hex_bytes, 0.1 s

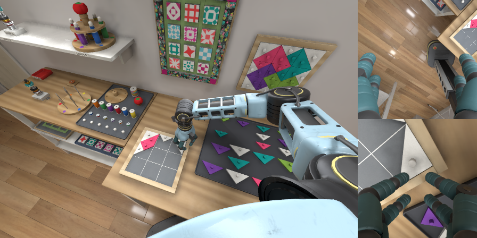R 32 619 331, 4 100 -7, 79 1 61, 21, tips 19 -19 131, 19 19 131, -19 18 130, -19 -18 130. L -515 133 174, 0 100 0, 93 0 36, 112, tips 19 66 131, 19 -66 131, -19 -66 131, -19 66 131. Base. Head -21 52. Camera 685, 0 79 61, 100 0 0

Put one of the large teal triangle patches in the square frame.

72489D80F800800800CE9800800800800800800800800800800800800800800800800800800000800800800800800800800800800800800800800800800800800
